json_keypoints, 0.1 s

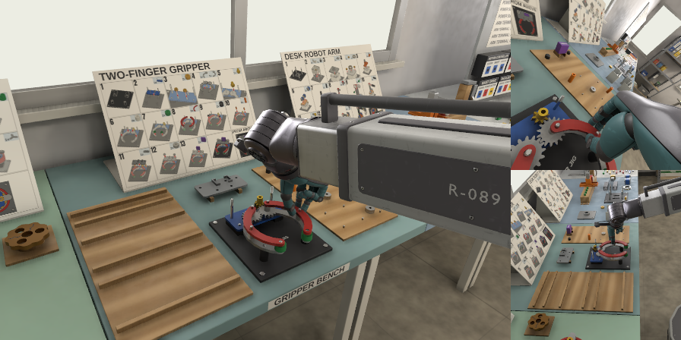R 612 -24 60, 1 -2 -100, 24 -97 2, 11, tips 15 34 121, 23 61 123, 6 61 122, -8 29 64, -17 31 57. Base. Camera 83 401 510, 75 -45 -48, -49 -87 5
{"arm": {"points": [611.5, -22.6, 179.7, 608.7, -9.3, 59.5, 616.3, -39.7, 60.0], "thumb": [15.3, 34.4, 121.3], "index": [23.3, 60.7, 122.5], "middle": [6.5, 60.8, 122.4], "ring": [-7.8, 28.9, 64.3], "little": [-16.9, 30.9, 56.6]}, "base": [0.0, 0.0, 0.000]}

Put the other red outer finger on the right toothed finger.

{"arm": {"points": [611.6, -22.6, 180.0, 610.2, -14.7, 59.9, 615.0, -34.1, 60.2], "thumb": [16.4, 44.9, 117.8], "index": [22.4, 56.7, 121.7], "middle": [6.1, 55.4, 120.3], "ring": [-8.1, 29.2, 62.6], "little": [-16.1, 30.8, 58.1]}, "base": [0.1, -0.1, 0.000]}
